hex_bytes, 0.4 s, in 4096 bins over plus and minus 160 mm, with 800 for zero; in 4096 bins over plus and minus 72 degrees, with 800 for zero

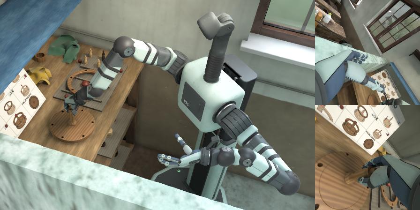R -280 1441 1319, 0 100 0, -80 0 60, 22, tips 12 21 104, 20 55 106, 5 56 105, -8 35 48. L 145 1108 877, -80 -10 59, 60 -25 76, 81, tips 13 10 103, 18 -89 104, 3 -89 105, -11 -90 102. Base. Camera 1553, 7 72 70, 100 -9 0

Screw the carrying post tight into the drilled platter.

8087F87F780180AAD4C097D86F084F81989A8318028708288007F280E7FF7FC804800800800000800800800800800800800800800800800800800800800
